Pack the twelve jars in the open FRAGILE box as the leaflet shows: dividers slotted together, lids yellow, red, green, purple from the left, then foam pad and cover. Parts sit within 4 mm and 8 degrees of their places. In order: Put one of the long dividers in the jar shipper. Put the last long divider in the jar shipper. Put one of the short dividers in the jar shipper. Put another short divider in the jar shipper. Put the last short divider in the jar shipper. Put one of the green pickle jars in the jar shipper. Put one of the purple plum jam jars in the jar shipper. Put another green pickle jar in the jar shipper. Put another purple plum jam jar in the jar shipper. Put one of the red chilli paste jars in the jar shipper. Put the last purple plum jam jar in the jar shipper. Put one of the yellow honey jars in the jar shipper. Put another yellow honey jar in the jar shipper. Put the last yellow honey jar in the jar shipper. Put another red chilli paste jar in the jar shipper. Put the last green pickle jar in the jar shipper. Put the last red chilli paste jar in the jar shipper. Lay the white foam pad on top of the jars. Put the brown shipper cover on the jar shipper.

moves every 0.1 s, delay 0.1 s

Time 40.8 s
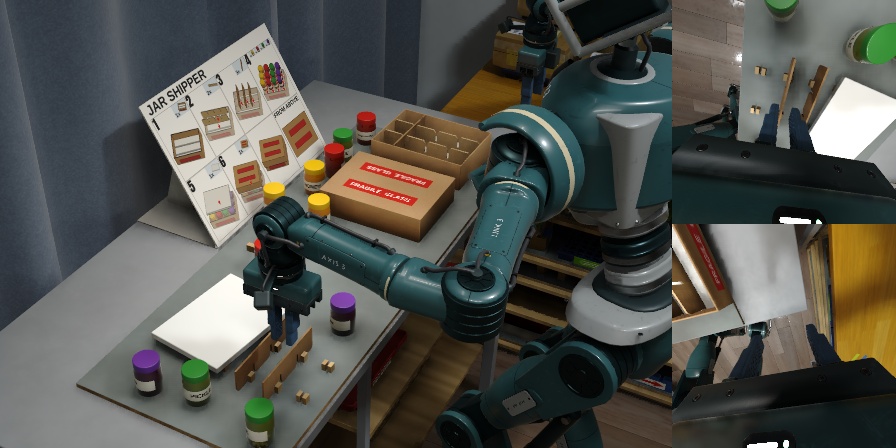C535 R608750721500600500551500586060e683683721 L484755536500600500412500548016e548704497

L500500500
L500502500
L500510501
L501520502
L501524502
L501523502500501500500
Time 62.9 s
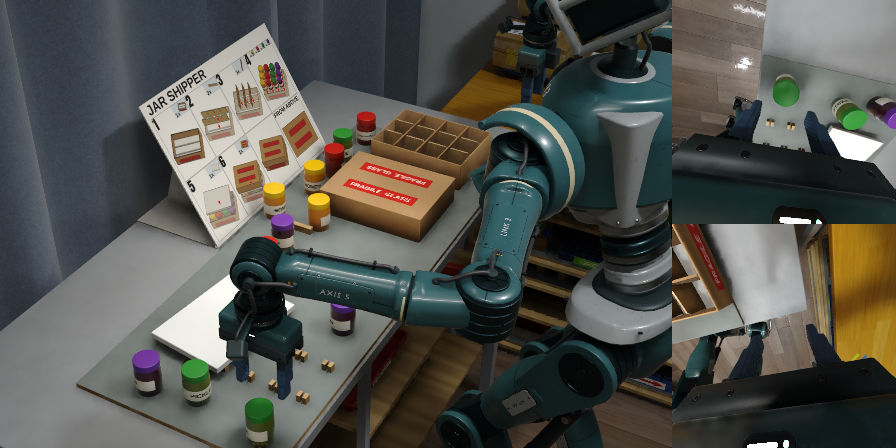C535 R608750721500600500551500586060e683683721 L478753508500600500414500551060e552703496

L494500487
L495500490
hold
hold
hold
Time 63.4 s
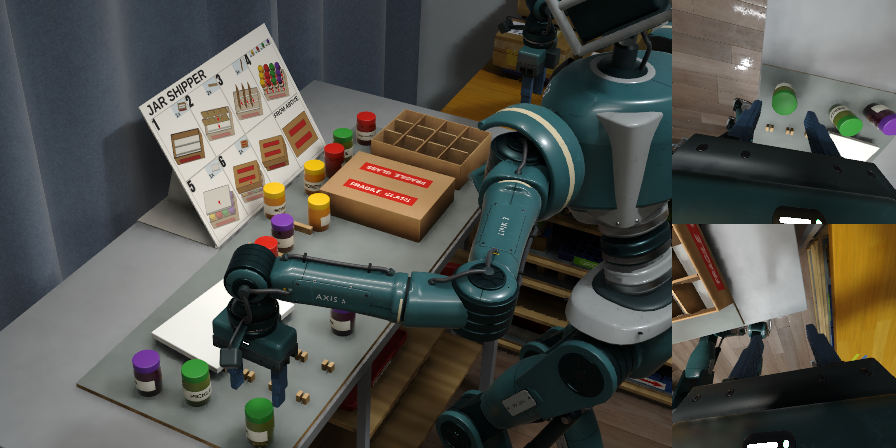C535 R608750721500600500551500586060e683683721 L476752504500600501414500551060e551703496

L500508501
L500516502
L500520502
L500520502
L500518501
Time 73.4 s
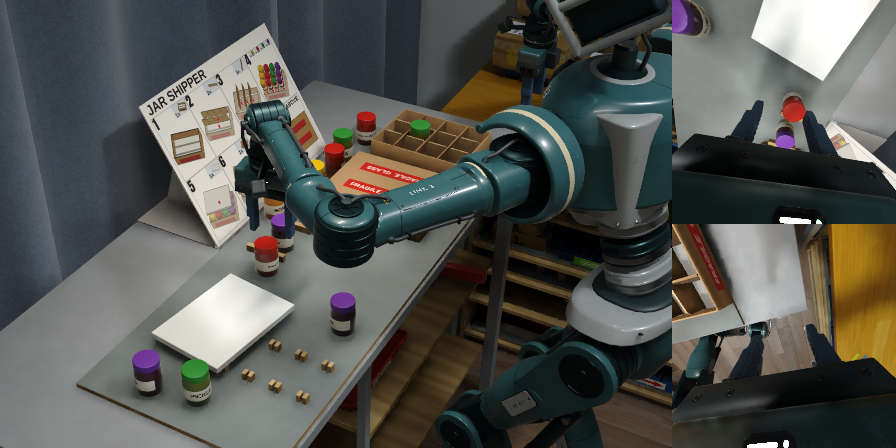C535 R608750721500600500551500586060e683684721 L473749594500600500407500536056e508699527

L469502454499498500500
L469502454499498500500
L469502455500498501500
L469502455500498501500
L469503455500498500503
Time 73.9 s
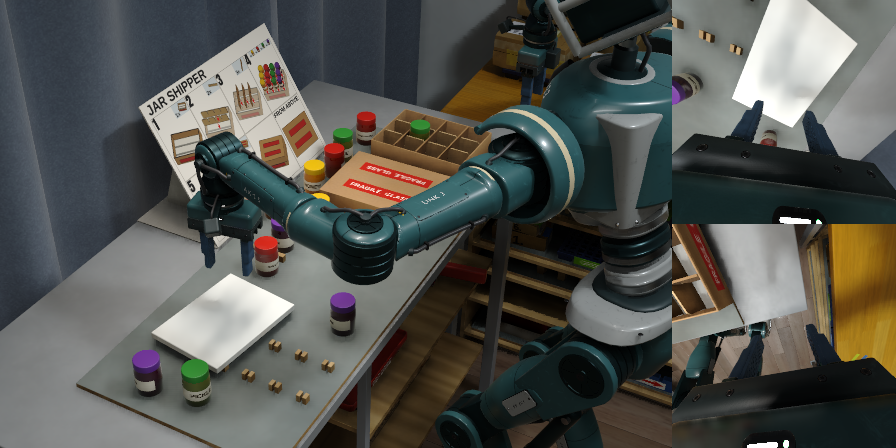C535 R608750721500600500551500586060e683684721 L456750569500600500405500532056e514699520

L470503455500498500500
L469502454500498501500
L470502455499498501500
L470503456499498500500
L470503458500498500500
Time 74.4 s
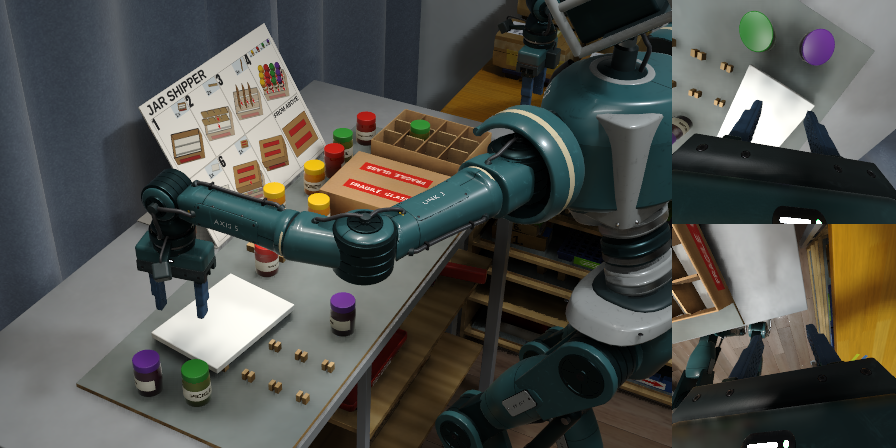C535 R608750721500600500551500586060e683684721 L440752544501600500404501529059e512699522

L473502463
L484501478499499501500
L494500494
hold
hold
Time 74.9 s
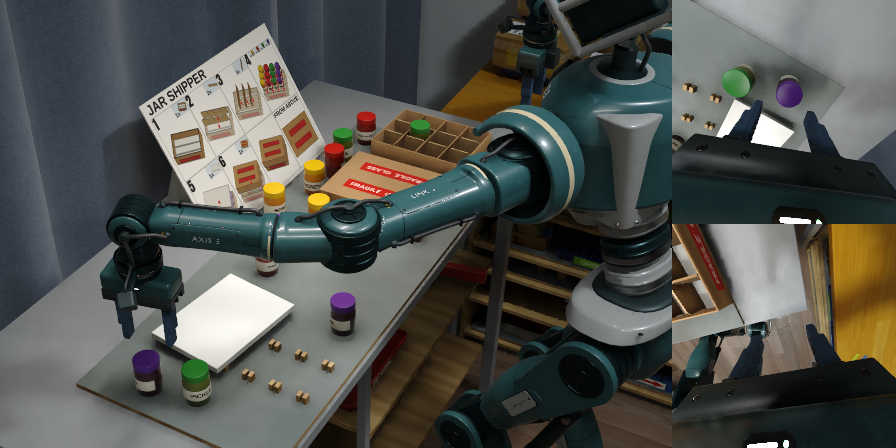C535 R608750721500600500551500586060e683684721 L433752533500600500404500527059e508700528

hold
hold
L496500493
L492501488500499500500
L493501491
hold
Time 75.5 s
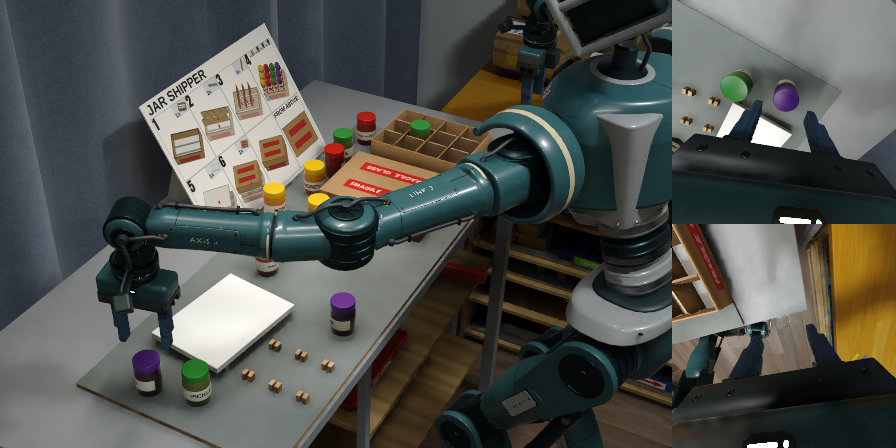C535 R608750721500600500551500586060e683684721 L431752530500600500404500527059e505700532

hold
hold
L501508501
L501516502
L501520502
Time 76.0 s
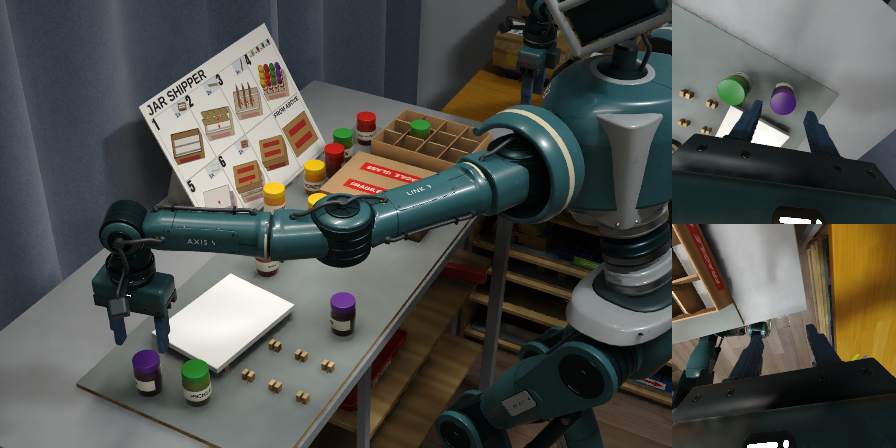C535 R608750721500600500551500586060e683684721 L431755530500600500404500527059e506701531

L500520501
L500518500
L500514500
L500508500
hold
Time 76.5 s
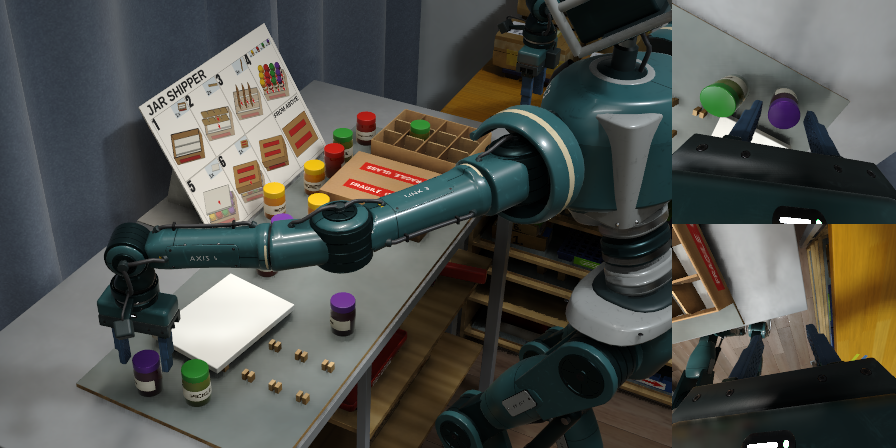C535 R608750721500600500551500586060e683684721 L431764531500600500404500527059e506703532

hold
L500499500500500500477
hold
hold
hold
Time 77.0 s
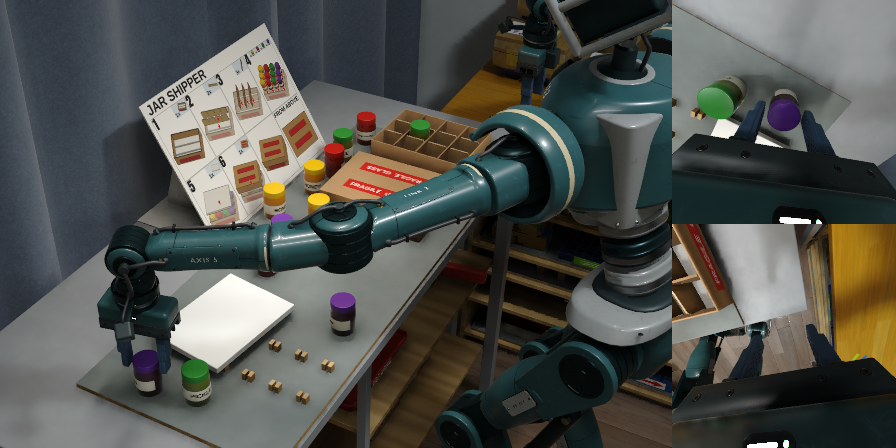C535 R608750721500600500551500586060e683684721 L431764531500600500404500527043e506703532

hold
hold
L500499500
L500490500
L501478501
L503466505
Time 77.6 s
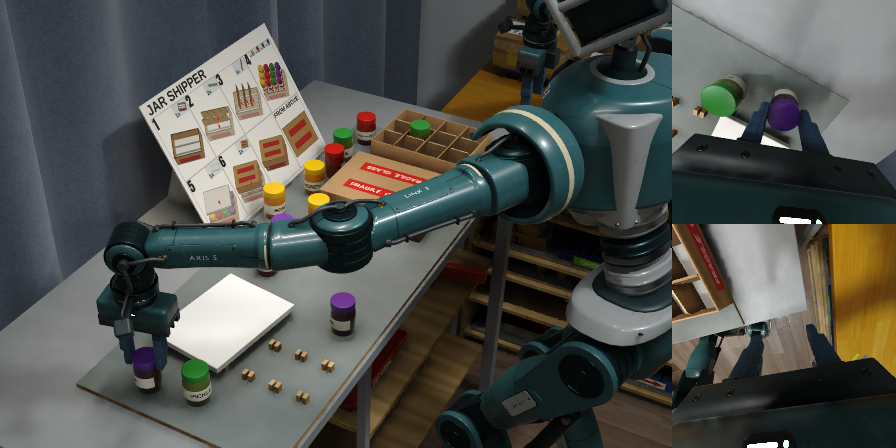C535 R608750721500600500551500586060e683684721 L431759531500600500404500527041e506702531

L507460511500499500500
L513464523500497500500
L520474534500495500500
L525487542500494500500
L529495547501494499500
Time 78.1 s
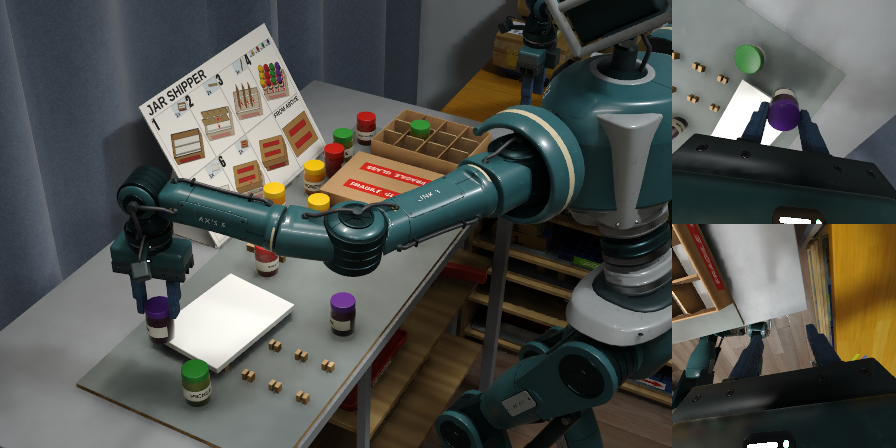C535 R608750721500600500551500586060e683684721 L439744545499600499402499520041e511699524

L529499548501494499500
L529500549500494499500
L530501550501494499500
L530501550501494499500
L529501550501494499500
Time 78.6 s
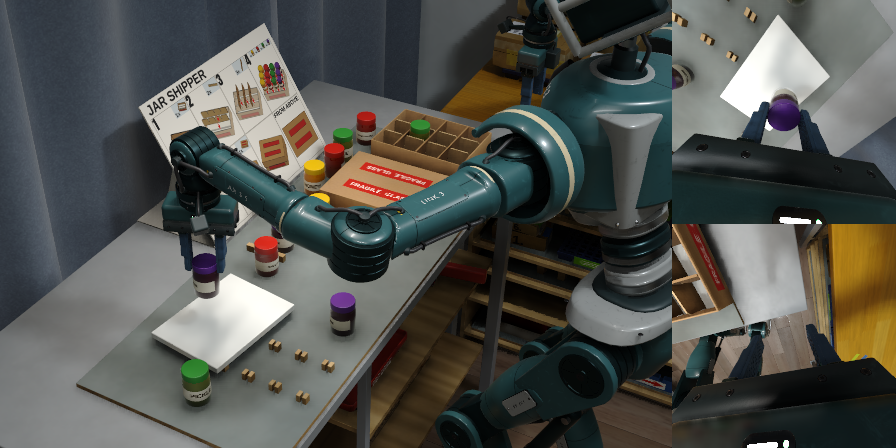C535 R608750721500600500551500586060e683684721 L454744571499600500400499509041e512699523

L529501550500494499500
Re500501500 L529500549500493499500e489499516
L529500549500493499500e488498518
L529499548501494500500
L530501548501494500500
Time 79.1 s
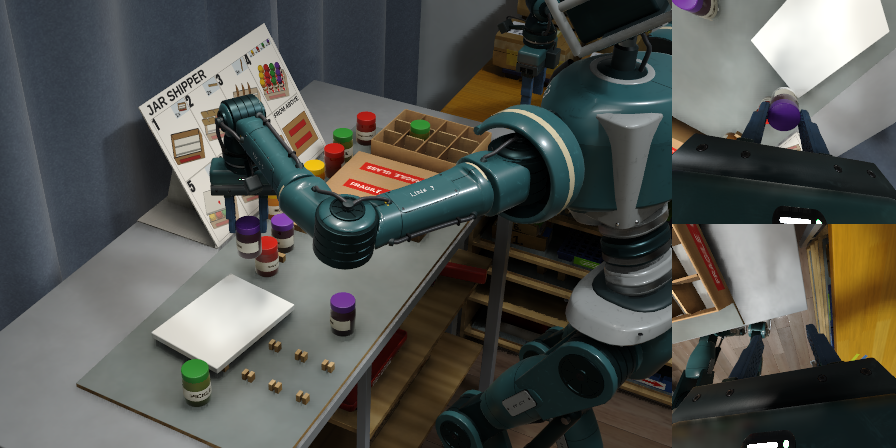C535 R608750721500600500551500586060e683684721 L470744598500600500400500497041e505699532

L529500548500494499500
L528500548500494499500
L529500549500494500500e486499535
L529500548501494500500e487498538
L529499548501494500500e490499541
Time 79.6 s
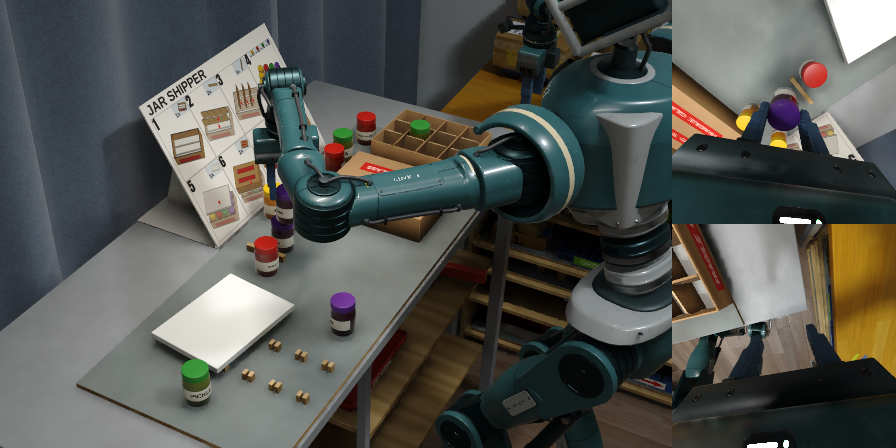C535 R608750721500600500551500586060e683684721 L486744624500600500401500486041e498699550

L528499548500494500500e491500544
L529499549500494499500e494500547
L529500548501493499500e497500546
L529500548501493500500e502498549
L529499548500494500500
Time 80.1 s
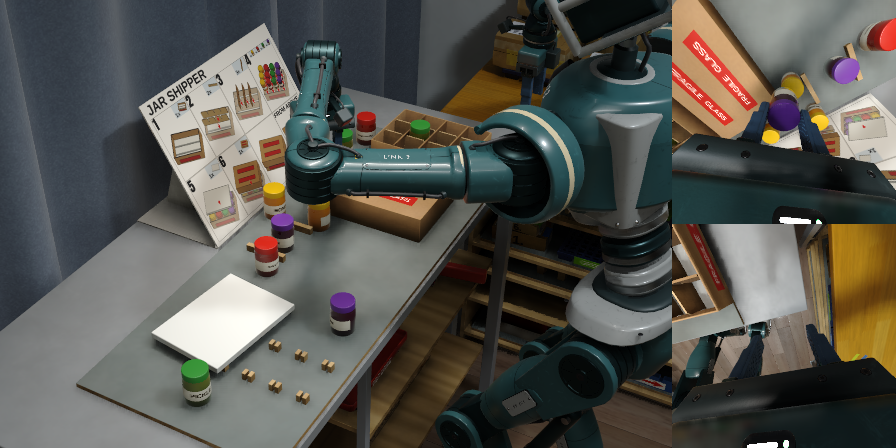C535 R608750721500600500551500586060e683684721 L501744650500600500404500474041e495699576

L529499548500494500500
L529499548501494500500
L528500548501494500500
L529500548501494500500
Re499500500 L529500548500494500500e523495547
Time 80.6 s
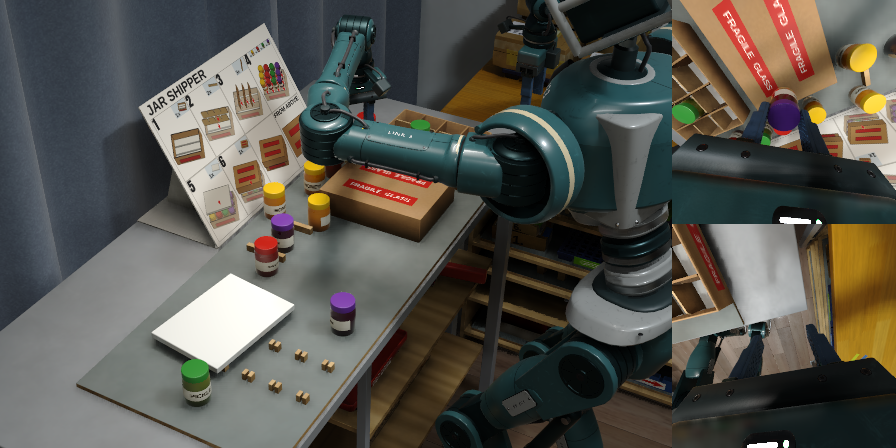C535 R608750721500600500551500586060e683684721 L516744676500600500407500463041e502699603

L529499548500494500500e528494548
L529499548501494500500e531495544
L528501547501494500500
L527502545501495500500
L524505540500496500500
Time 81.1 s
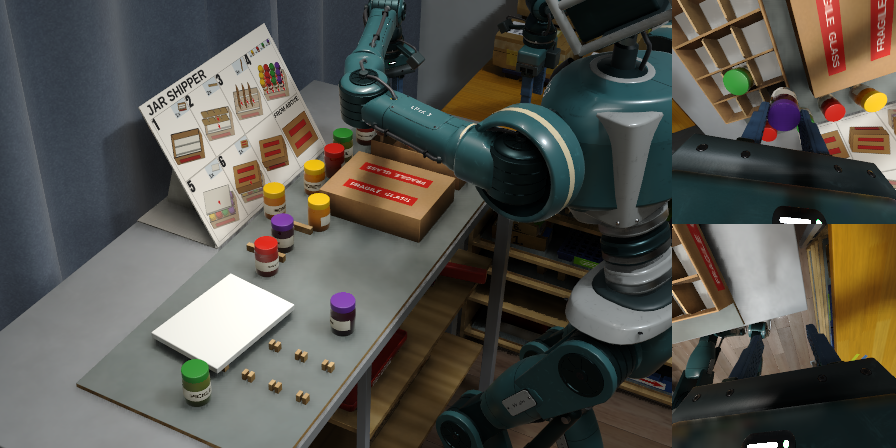C535 R608750721500600500551500586060e683683721 L532744702501600500412500453041e521697628

L517506530
L511507519
L505505510
hold
hold
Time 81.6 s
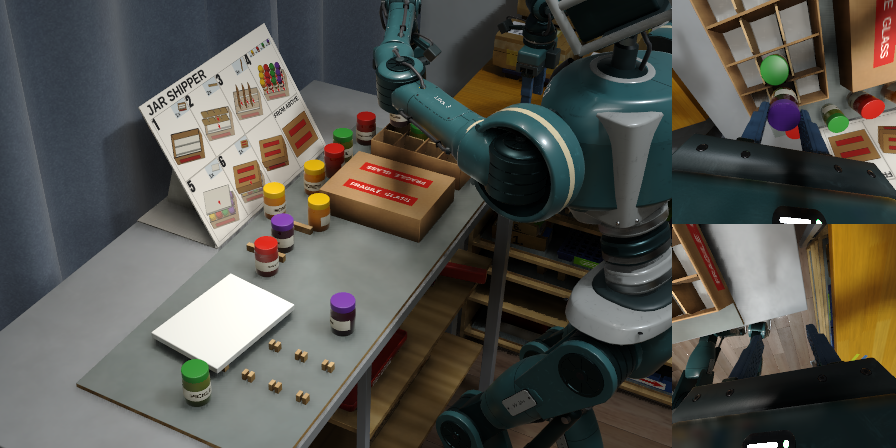C535 R608750721500600500551500586060e683683721 L538747712500600500413500451041e533697637

hold
L500504500
L500509500
L500513500
L500516500
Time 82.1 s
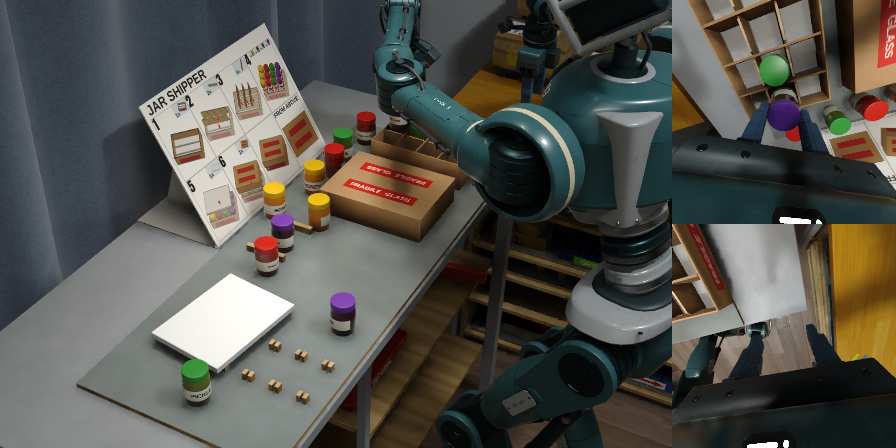C535 R608750721500600500551500586060e683683721 L537750712500600500413500451041e532699637

L500519500
L500521499
L500517500
L500512500500500501510
L500505500500500501507
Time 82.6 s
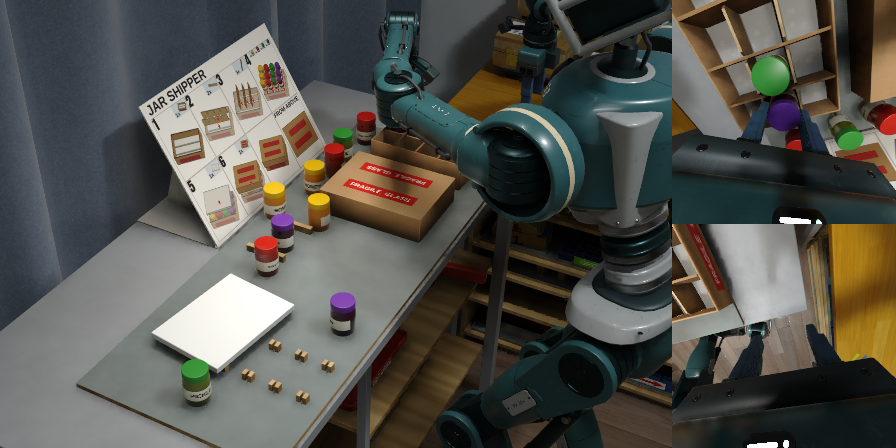C535 R608750721500600500551500586060e683683721 L537759711500600500413500451044e532704637

hold
hold
L500499500
L500490500
L499479498
L493472486e480484488
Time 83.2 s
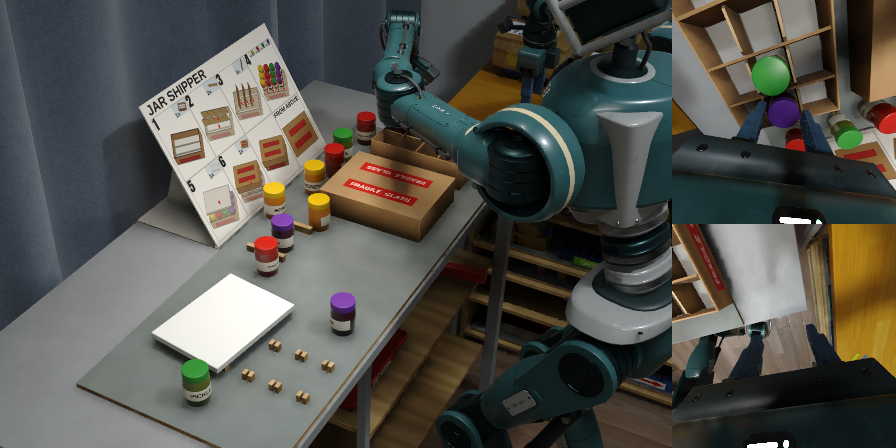C535 R608750721500600500551500586060e683683721 L537755711499600500413499451048e532703636

L487471473e466484475
L480482461e458493466
L477494453e456501458
L475501449e458504453
L475502448500500500503e464504451
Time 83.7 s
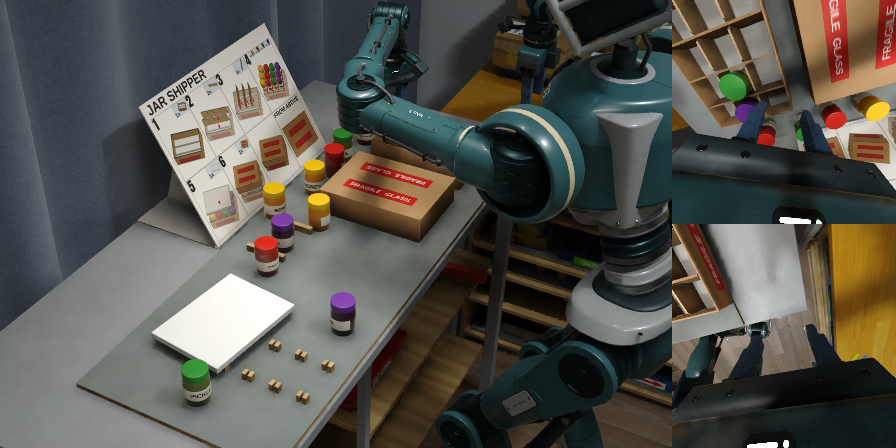C535 R608750721500600500551500586060e683684721 L527748690499600500413500451048e511699617

L476502449e470504452
L476502448e474503449
L475502448e479503450
L475502448e483503448
L475502448e487503447
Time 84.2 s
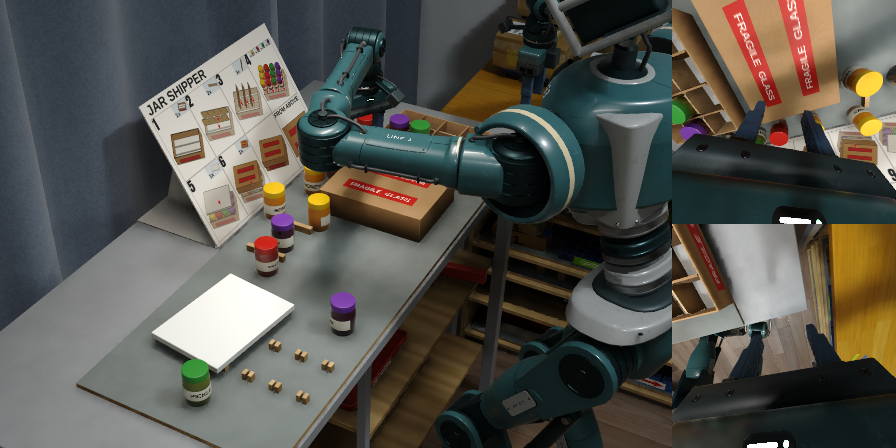C535 R608750721500600500551500586060e683684721 L514749663499600501413500451051e498701589

L475502448e491501446
L476502449e495499445
L475501449499500500503
L475502449
L476502449
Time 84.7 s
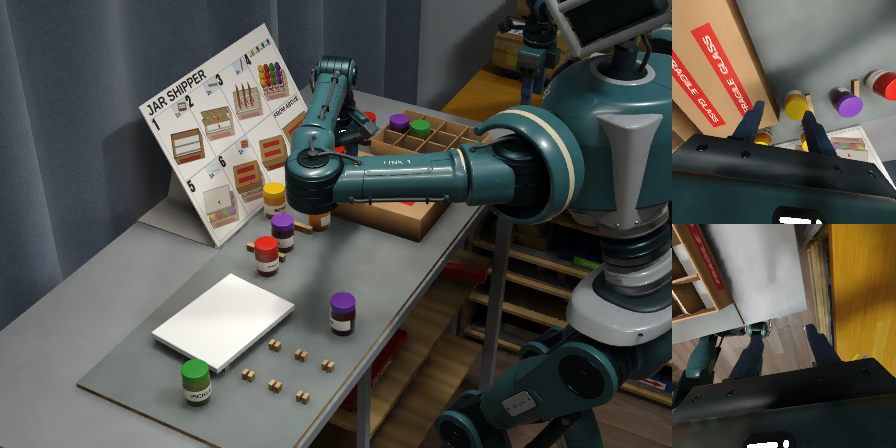C535 R608750721500600500551500586060e683684721 L501749635500600500413500451054e496701560

L476502449
L476502449
L476501450
L476501450
L475502449
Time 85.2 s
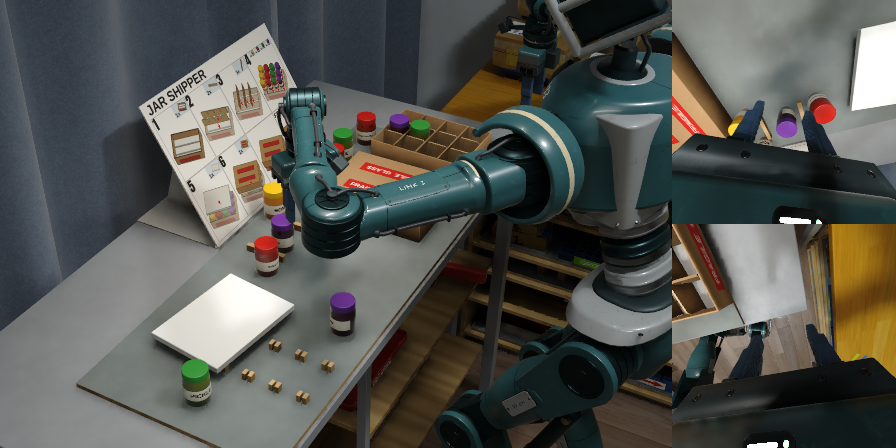C535 R608750721500600500551500586060e683684721 L489750607500600500413500451054e504701534

L475502448500499500503
L476501449
L476501449
L475501449
L475501449499500501500
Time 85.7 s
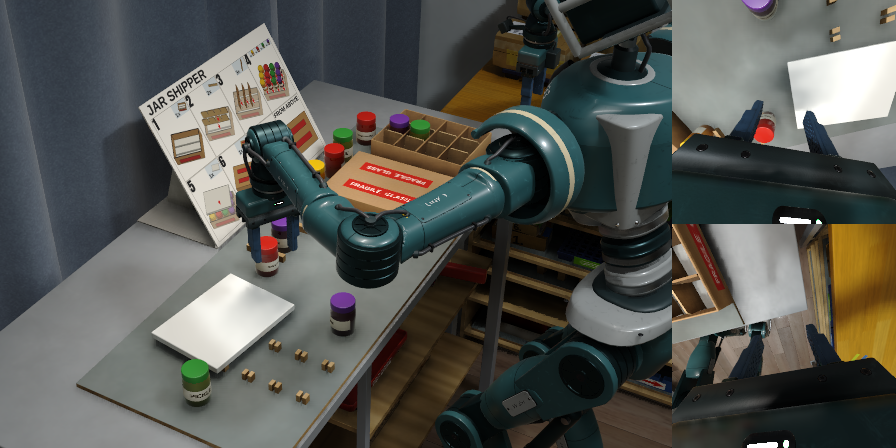C535 R608750721500600500551500586060e683684721 L475751579500600501413501451057e517699516

L476502450
L476501450e515499486
L476501449e512501488
L476501450500500500503e509501492
L476502449
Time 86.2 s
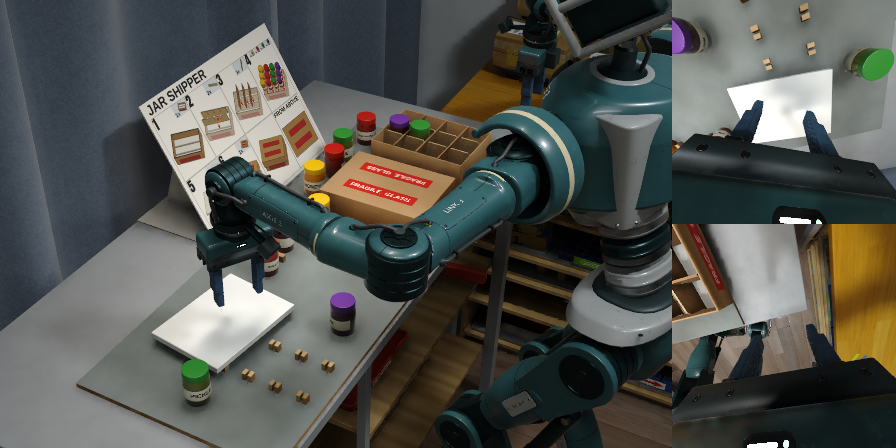C535 R608750721500600500551500586060e683684721 L462752552500600501413500451057e525698510

L477502450
L477501452
L479501456
L484501467
L489501478
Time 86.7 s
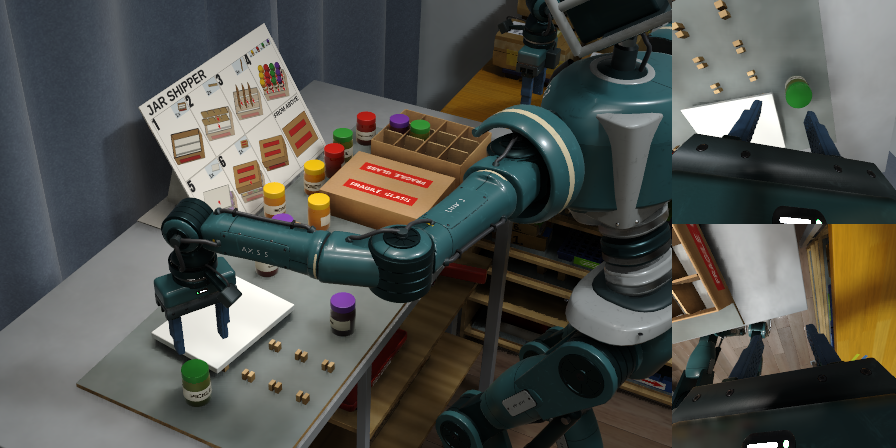C535 R608750721500600500551500586060e683684721 L451752528500600501413501451060e524698510

L494501490
hold
hold
hold
L500507501
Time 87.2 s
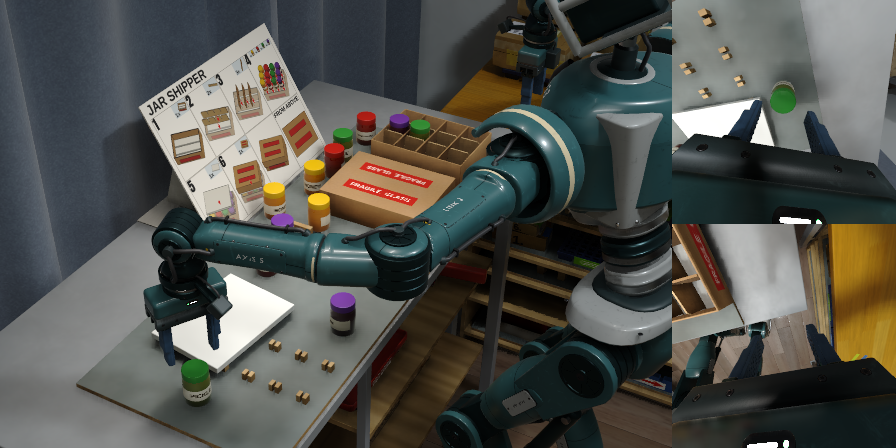C535 R608750721500600500551500586060e683684721 L450753525500600500413500451060e524698510

L500515501
L500520501
L500521501
L501519501
L500514500
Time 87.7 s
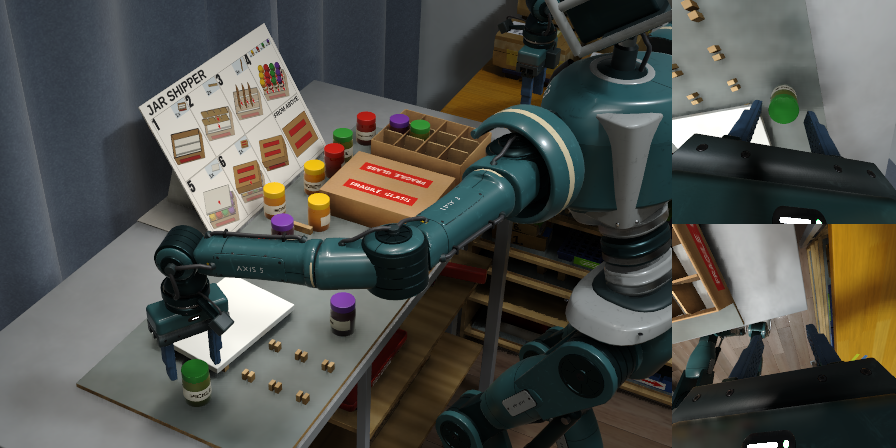C535 R608750721500600500551500586060e683684721 L450762526500600500413500451060e523698511

L500508500
L500502500
hold
L500499500500500500477
L500500500
hold
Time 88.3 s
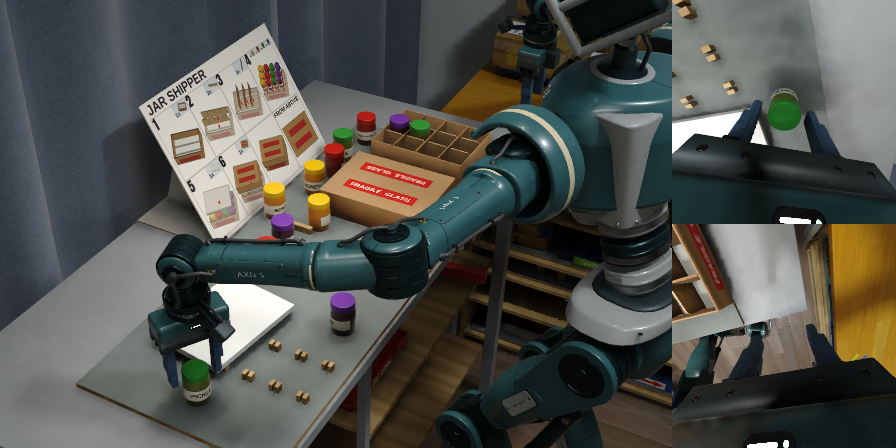C535 R608750721500600500551500586060e683684721 L450764526500600500413500451054e523698511

hold
hold
hold
L500498500
L500490500
L500479501
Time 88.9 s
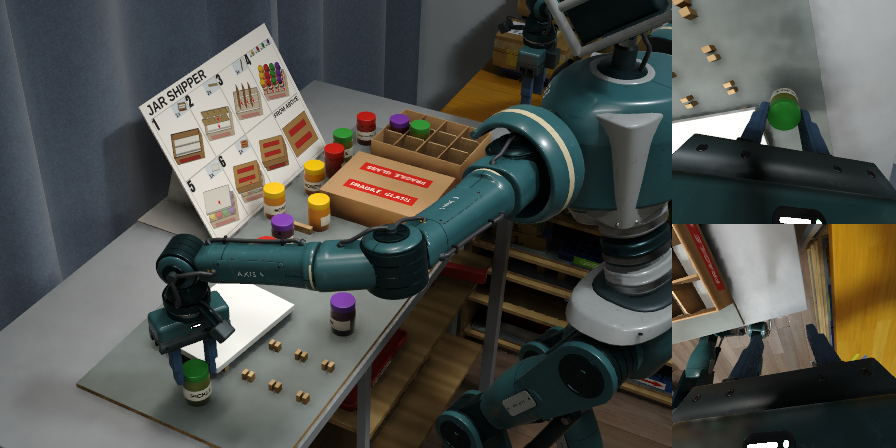C535 R608750721500600500551500586060e683684721 L450763526500600500413500451041e523698511

L503467504
L506461510500501500500
L512465522500503500500e504502496
L518474533500503500500e503503497
L523485541500503500500
